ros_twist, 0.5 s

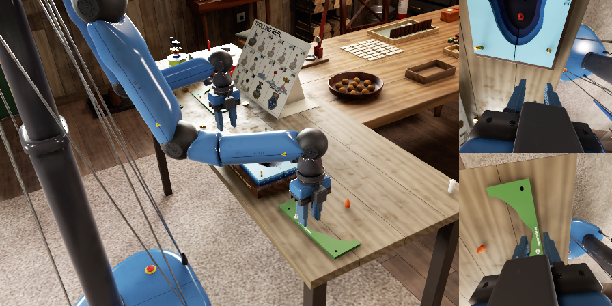R 436 -480 55, 0 1 -100, -100 -7 0, 32. L 430 1 103, 0 0 -100, -100 -1 0, 39. Base. Camera -68 -1200 830, 32 78 -54, 90 -43 -8

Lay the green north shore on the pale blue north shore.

right_twist: {linear: {x: 0.004, y: 0.007, z: -0.069}, angular: {x: -0.01, y: -0.02, z: 0.00}}
right_gripper: {position: 0.032}
left_twist: {linear: {x: 0.000, y: 0.000, z: 0.000}, angular: {x: 0.00, y: 0.00, z: 0.00}}
left_gripper: {position: 0.039}
cmd_vel: {linear: {x: 0.000, y: 0.000}, angular: {z: 0.000}}
